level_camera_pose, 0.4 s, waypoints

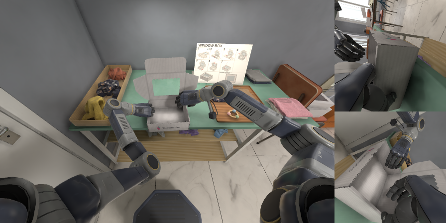R 99 469 456, -2 87 49, -100 -3 0, 32, tips 15 23 124, 21 70 125, 4 70 125, -13 72 121, -27 73 110. L -114 545 464, 14 75 64, -99 5 15, 0, tips 16 -41 121, 20 -56 124, 3 -54 125, -12 -53 121, -28 -54 109. Base. Head 0 49. Camera 585, 0 75 66, 100 0 0
R525617364498587549400497500032t500500500i500500500m500500500r500500500l500500500 L472636366514575564401505515000t500500500i500500500m500500500r500500500l500500500 B500500500 E500500

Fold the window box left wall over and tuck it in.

R528625365490576565401497488032t500501500i500499500r500500501 L472637366514575564401505515000t503472486i499515494m502513493r500503499
